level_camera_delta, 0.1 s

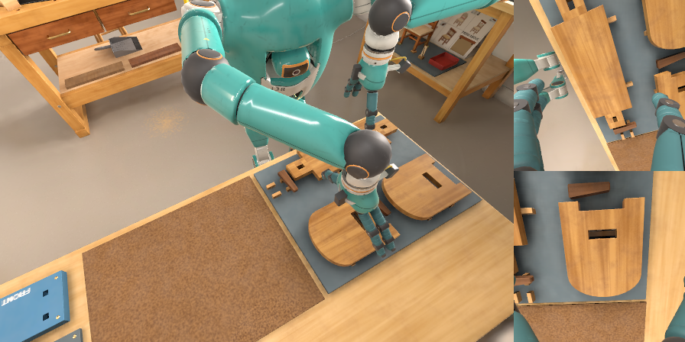R 172 548 266, 15 99 8, 46 1 -89, 126, tips 0 -101 126, 12 102 129, -12 102 129. L 228 484 520, 0 100 0, 7 0 -100, 126, tips 0 75 145, 12 -74 147, -12 -74 147. Base. Camera 1445, -6 81 58, 100 8 0

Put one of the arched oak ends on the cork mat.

R500500500t500499499i500499500m500499500 L495531504500467500500
